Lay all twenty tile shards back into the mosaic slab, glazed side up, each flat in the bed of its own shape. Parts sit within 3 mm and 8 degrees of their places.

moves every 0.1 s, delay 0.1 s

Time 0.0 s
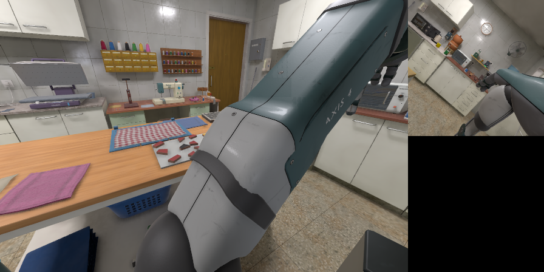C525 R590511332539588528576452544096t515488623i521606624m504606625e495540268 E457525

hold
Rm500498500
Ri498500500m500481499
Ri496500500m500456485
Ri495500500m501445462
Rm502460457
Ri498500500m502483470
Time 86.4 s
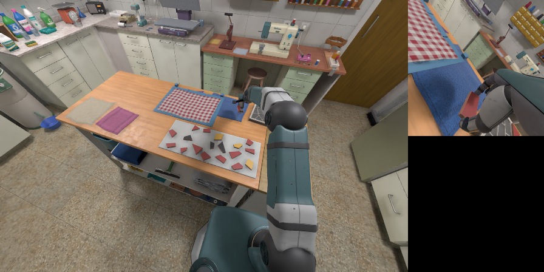C553 R562659429504600503504497600035t515513624i515582626m507544569e556570319 E519553

R562509513501505497500
R555511512501504497500
R546512510500503498500
R533512506500503498500
R521511504
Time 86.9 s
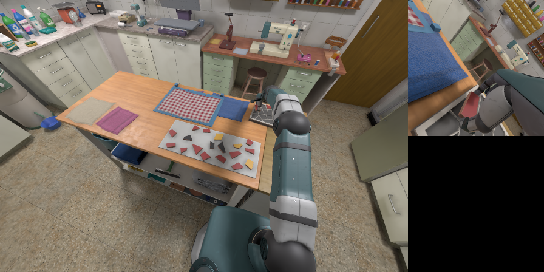C553 R590664436509600503511496599035t515513624i515582626m507544569e568586324 E519553

R511506502
hold
hold
hold
R500507499500499499500t499503500i501496500
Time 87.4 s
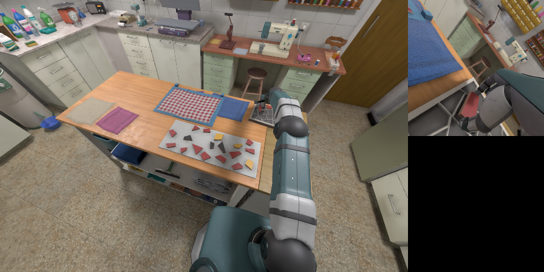C553 R598667437510599503513496599035t515513624i515582626m507544569e571591325 E519553

R500512499i501497500
R500509500t499502500
R500503500i500498500m500500501
Rt500502500
Rm500500502
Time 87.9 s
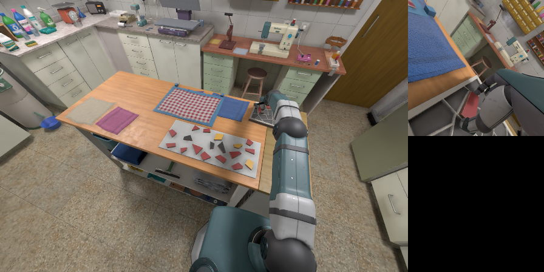C553 R598671437511599503512496599036t514512624i515582626m507544569e571592325 E519553

Ri500499500m500500501
R500499500t500501500m500500499
Rt500499500i500501500m500500499
Rt500497500i500503500
Rt500497500i500503500
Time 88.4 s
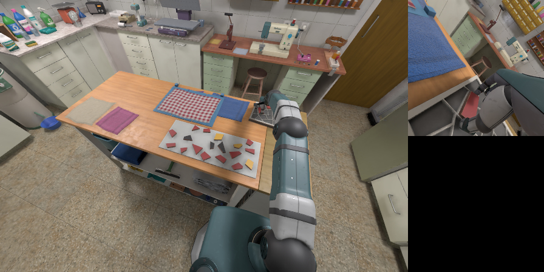C553 R598671437511599503512496599036t514512624i515582626m507544569e571592325 E519553

Rt500497500i500502500
R500498500m500500502
R500493500t501499500m500500504
R500487500
R500483500
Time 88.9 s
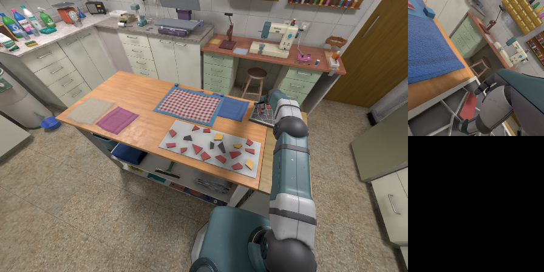C553 R598669437511599503512496599041t515508624i515585626m507544571e570592325 E519553

R500483500m500500501
R500489500
R500496500
Rm500500501
hold
R498500499t500505500i500496500
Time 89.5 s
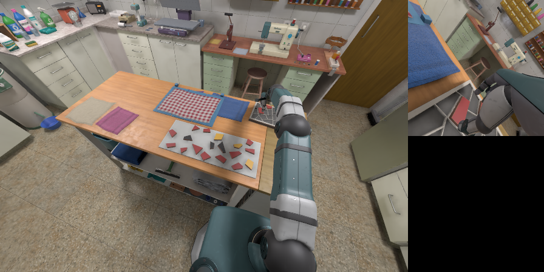C553 R598663437511599503512496599041t515508624i515585626m507544574e570588324 E519553

R489499496500498500500t500511500i500490500
R477498492500496499500t500505500i500493500
R461496487500494499500t500503500m500500499
R449496482500492499500t500502500i500497500m499500500
R442497480500490499500t500503500
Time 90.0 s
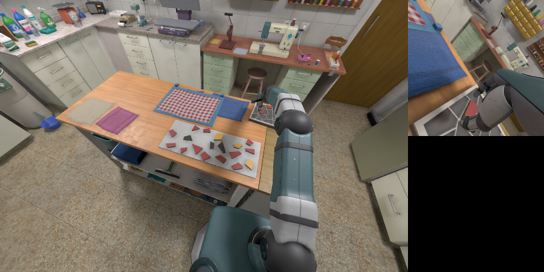C553 R588662434512599504507496600030t515515625i515577626m507544574e566580322 E519553

R439498479499490499500t500499500
R438498479499489499500t500504499i500494499m500500499
R437499479499489499500t500502500i500499500m501500500
R437499479499489499500t500504499i500496499m501500499
R437499479500488499500t500501500i500502500m500500501
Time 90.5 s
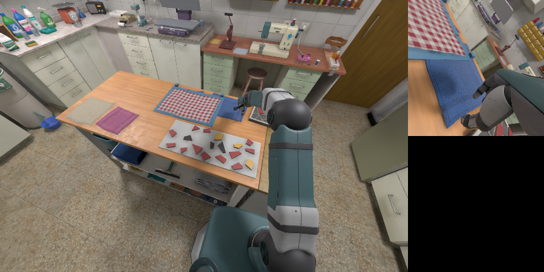C553 R556661423513599506487496599024t515519624i515572625m506544574e553565316 E519553

R437500479500488499500
R436500479499488499500
R436500479500488499500
R437500478500488499500
R437500478500488499500
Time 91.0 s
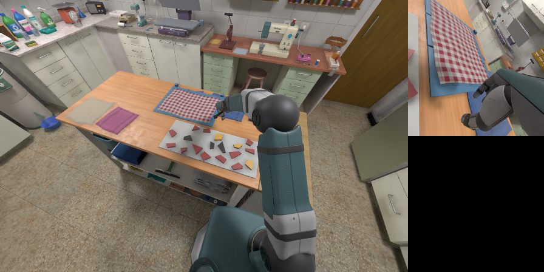C553 R523661411514599509465496594024t515520624i516574625m506544574e540558310 E519553

R436500478500487499500
R436500479500487499500
R437501478500487499500
R437503478500488499500
R437505478500488499500
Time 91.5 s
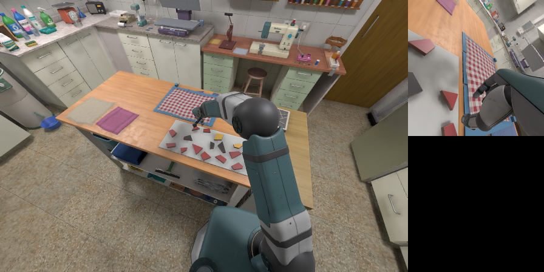C553 R489661400514598513443497582024t515520624i516574625m506544574e526557305 E519553

R437507478501488499500
R439510478501488500500
R446511480501490500500
R455513483500491500500
R468513488500494500500
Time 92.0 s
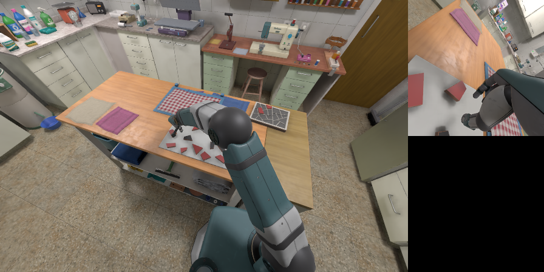C553 R457666389513598517427498568024t515520624i516574625m506544574e513562303 E519553

R480512492501496500500
R490507496
hold
R499500499
hold
